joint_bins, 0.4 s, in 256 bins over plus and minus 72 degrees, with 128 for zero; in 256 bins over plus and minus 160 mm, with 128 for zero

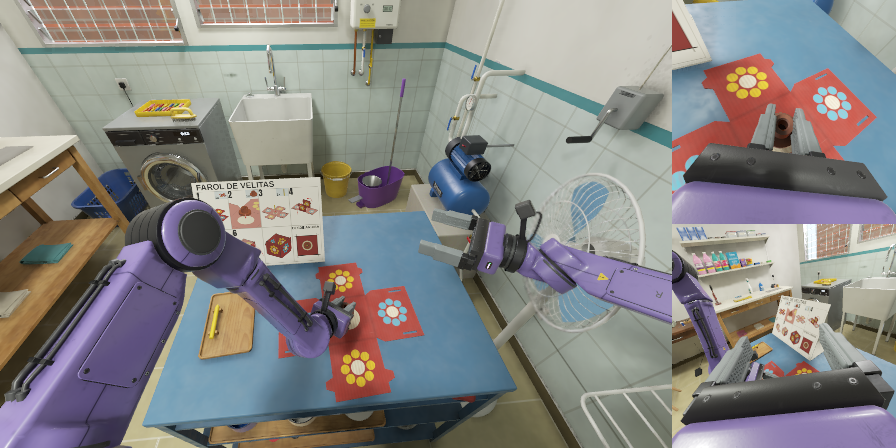R joints 138 64 27 114 50 -40 63, 530 -151 1153, 40 92 -7, 92 -40 2, 94. L joints 108 1 26 108 -14 58 133, 526 16 852, 73 -36 -58, -44 -90 0, 25. Torso joints 796. Base. Camera 133 8 1518, 74 7 -67, 9 -100 0

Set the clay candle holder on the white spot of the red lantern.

128 128 128 128 128 128 128 255 125 127 128 126 127 128 128 0 128 128 128 128
